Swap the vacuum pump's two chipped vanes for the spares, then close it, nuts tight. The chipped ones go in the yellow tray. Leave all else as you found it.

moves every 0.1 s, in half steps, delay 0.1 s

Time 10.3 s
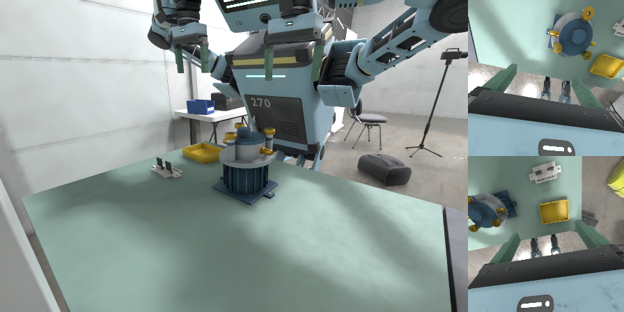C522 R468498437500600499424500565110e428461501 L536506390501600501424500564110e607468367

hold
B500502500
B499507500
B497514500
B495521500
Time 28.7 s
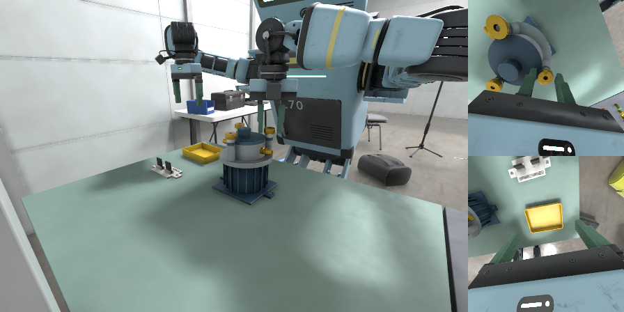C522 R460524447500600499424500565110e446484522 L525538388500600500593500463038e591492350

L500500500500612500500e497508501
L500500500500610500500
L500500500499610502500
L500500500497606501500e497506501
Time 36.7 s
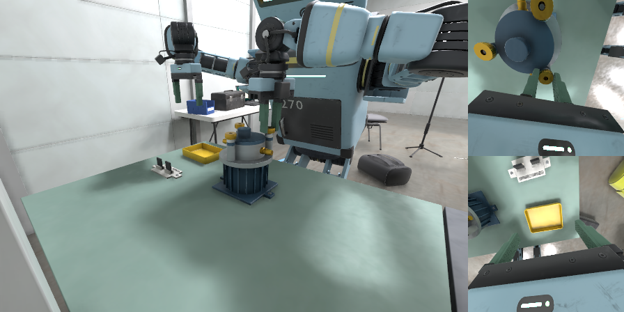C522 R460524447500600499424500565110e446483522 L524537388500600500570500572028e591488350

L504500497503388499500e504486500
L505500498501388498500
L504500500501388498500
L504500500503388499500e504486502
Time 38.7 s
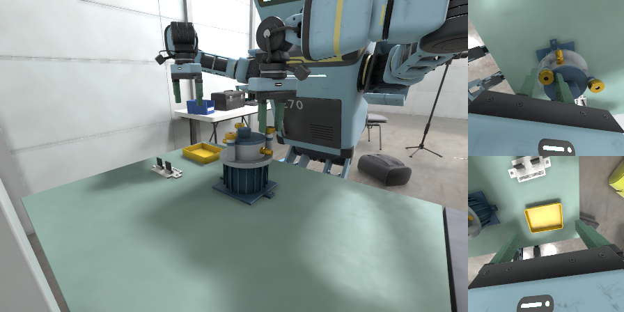C522 R460524447500600499424500565110e446483522 L525537388500600500404500471038e593480351

L500500500498610499500
L500500500498610499500e496512498
L499500502500612500500
L500500500500612500500
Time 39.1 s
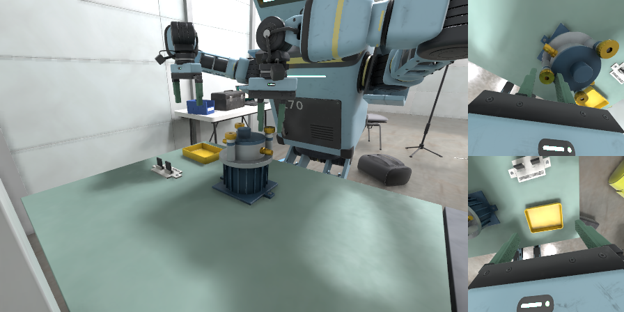C522 R460524447500600499424500565110e446483522 L525537388500600500418500558038e592483351

L500500500500612500500e499514497
L500500500497612501500
L500500500497610501500e499510497
L500500500498610499500
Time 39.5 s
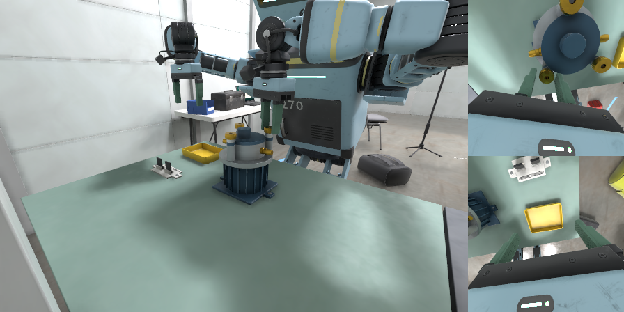C522 R460524447500600499424500565110e446483522 L525537388500600500487500599038e592486350

L500500500498612499500
L500502500500612500500e498510499
L500500500500612500500
L500500500498612499500
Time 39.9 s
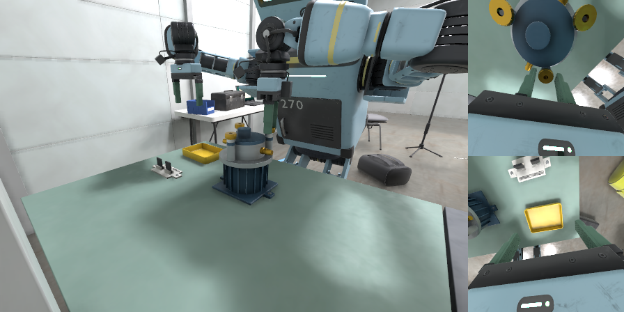C522 R460524447500600499424500565110e446483522 L525537388500600500565500576038e592488350

L500500500498612499500e498510499
L498500499500610500500
L498500499499610502500
L500500500499612502500e501508498
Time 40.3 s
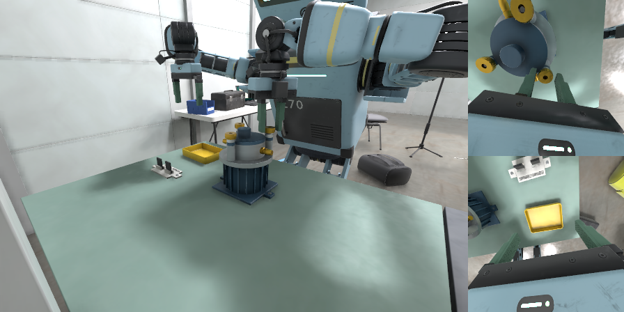C522 R460524447500600499424500565110e446483522 L525537388500600500600500504038e591491350

L502500501498612499500
L500500500498612499500
L500500500500612500500e497506501
L501500498500612500500
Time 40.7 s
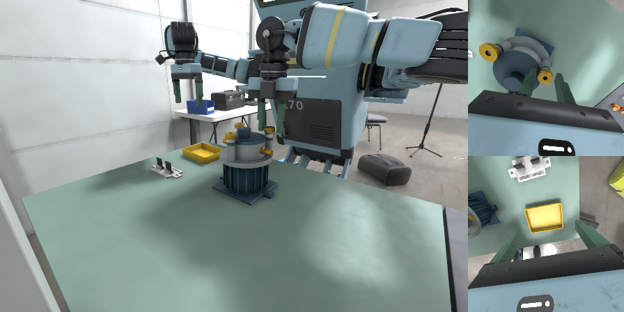C522 R460524447500600499424500565110e446483522 L525537388500600500577500436038e591493350

L501500498499610502500
L500500500499606502500e500504500
L500500500497580501500
L500500500498546499484
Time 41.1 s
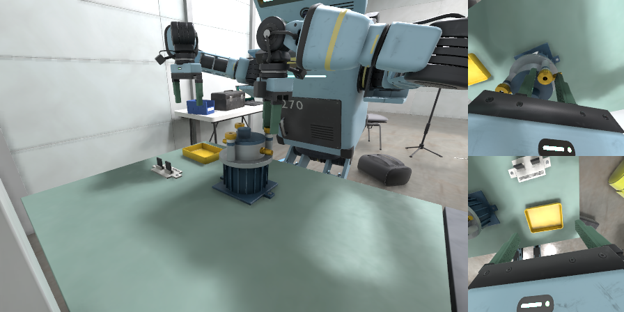C522 R460524447500600499424500565110e446483522 L525537388500600500509500400038e591494350

L499502502500508500500
L500500500502474501500
L498500499502436501500
L498500499500404500500
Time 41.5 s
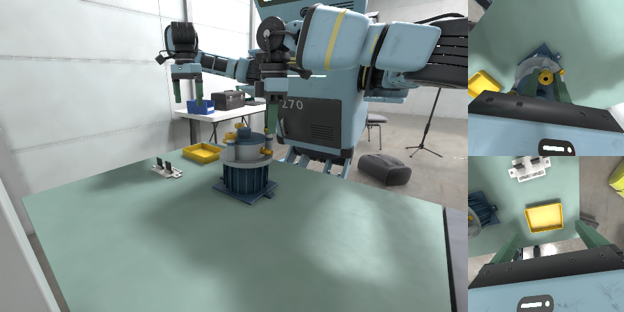C522 R460524447500600499424500565110e446483522 L525537388500600500519500402028e591494350

L499500497500390500500e499488502
L499500497502386501500
L499500497502386501500
L500500496500386500500e502484501
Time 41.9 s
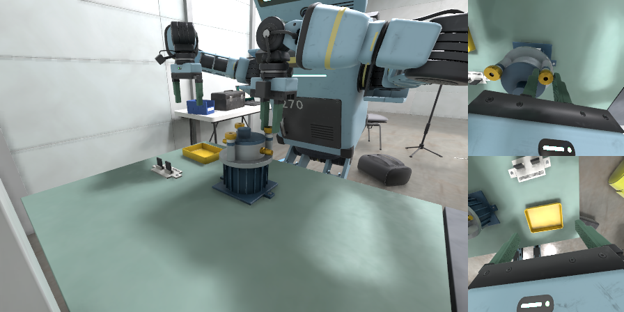C522 R460524447500600499424500565110e446483522 L525537388500600500585500447028e591493350

L500500496500386500500
L502500496500386500500
L502500496500386500500
L502500496501386498500e504484500
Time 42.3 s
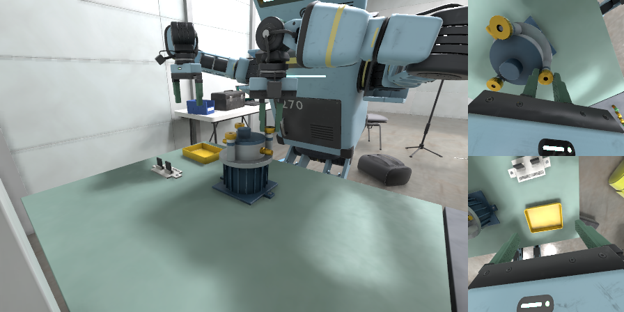C522 R460524447500600499424500565110e446483522 L525537388500600500599500517028e591490350

L504500497501388498500
L504500497500386500500
L504500497501386498500
L505500498501386498500e504486500
